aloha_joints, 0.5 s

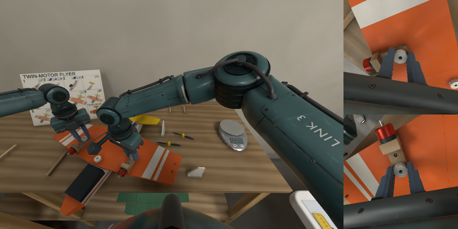R joints 107 -16 -111 77 111 -71 114, 373 150 100, 2 -3 -100, 46 89 -2, 24. L joints 106 66 -114 95 96 -80 -116, 461 386 102, 0 0 -100, 60 -80 0, 22. Torso joints 374. Base. Head 0 38. Camera 116 0 495, 79 0 -61, 0 -100 0
[1.841, 1.150, -1.986, 1.659, 1.669, -1.397, -2.025, 0.20, 1.859, -0.280, -1.941, 1.350, 1.945, -1.244, 1.992, 0.22, 0.374, 0.000, 0.000, 0.000, 0.000, 0.662]

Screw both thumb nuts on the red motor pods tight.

[1.833, 1.153, -1.976, 1.668, 1.668, -1.398, -2.148, 0.32, 1.864, -0.287, -1.947, 1.340, 1.958, -1.239, 2.114, 0.31, 0.374, 0.000, 0.000, 0.000, 0.000, 0.663]
